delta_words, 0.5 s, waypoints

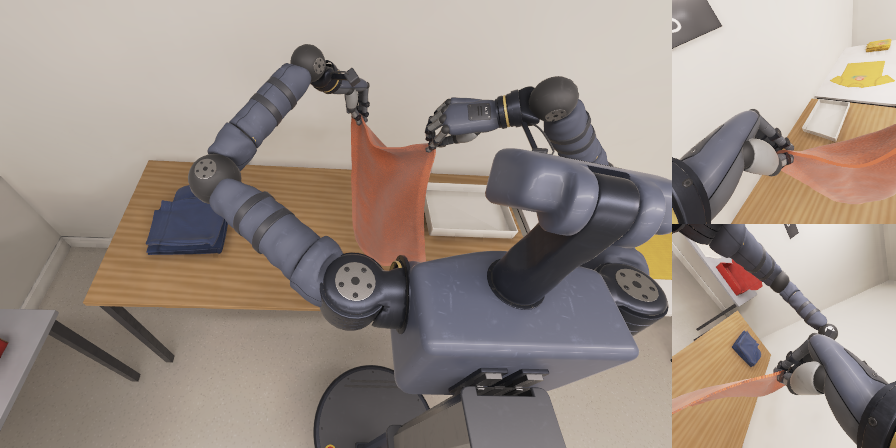R 239 473 571, -30 89 36, -95 -28 -11, 0, tips 13 47 123, 23 53 126, 3 45 123, -13 47 121, -28 49 109. L 103 548 753, 31 95 -8, -63 14 -76, 0, tips 14 -38 125, 21 -52 126, 2 -50 125, -12 -47 121, -28 -49 109. Base. Camera 1152, 5 80 60, 100 -7 0

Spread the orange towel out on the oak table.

R left 37 up 2 near 18 tipaway 2 ccw 8 tipright 4t507534480i495474488m502494496r500500500l500500500 L left 42 up 37 near 7 tipaway 3 cw 7 tipleft 8 open 1t507459478i497525488m503510494l500500500
